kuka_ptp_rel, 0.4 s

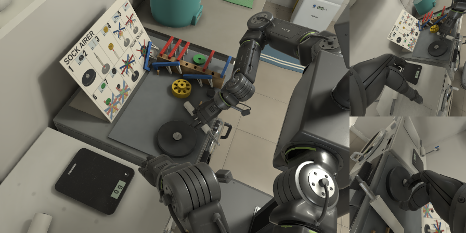R joints 61 43 -95 140 21 -68 31, 358 -39 91, 33 -15 -93, 40 92 0, 39, tips 12 13 105, 20 65 105, 6 65 105, -8 34 55, -18 33 50. L joints 102 96 -70 134 108 -81 7, 337 305 344, -6 5 -100, -82 57 8, 81, tips 13 10 103, 18 -89 104, 3 -90 105, -11 -90 102, -24 -88 86. Torso joints 785. Base. Camera 264 512 939, 18 -52 -83, -91 -42 7

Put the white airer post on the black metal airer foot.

R: PTP_REL {A1 -6.46, A2 -2.40, A3 -2.09, A4 0.53, A5 -13.52, A6 -7.59, A7 2.10}
R: GRIP(39.9)
L: PTP_REL {A1 -0.03, A2 0.11, A3 -0.04, A4 0.12, A5 -0.03, A6 0.09, A7 -0.02}
